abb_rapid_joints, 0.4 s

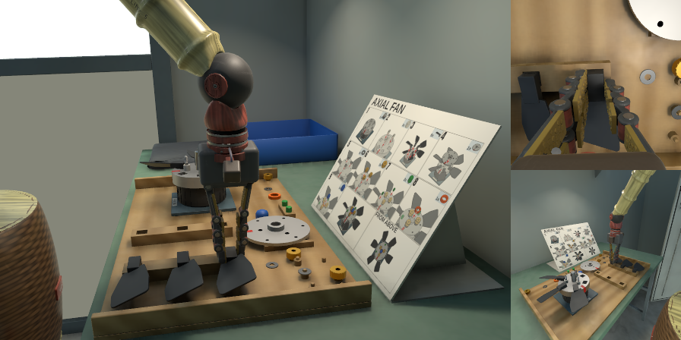R joints 27 15 32 90 6 45 -117, 532 -234 58, 0 8 -100, 100 -7 -1, 19. Torso joints 146. Base. Camera 416 -909 387, 23 93 -28, 97 -24 -3
MoveAbsJ [27.1,15.1,32.3,90.2,6.0,44.7,-117.2], vmax, fine, tool0;
g_MoveTo 19.1;
Set_torso [146.4];
Set_base [0.0,0.0,0.0];

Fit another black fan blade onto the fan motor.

MoveAbsJ [27.1,13.9,31.4,90.4,6.0,46.6,-117.1], vmax, fine, tool0;
g_MoveTo 11.5;
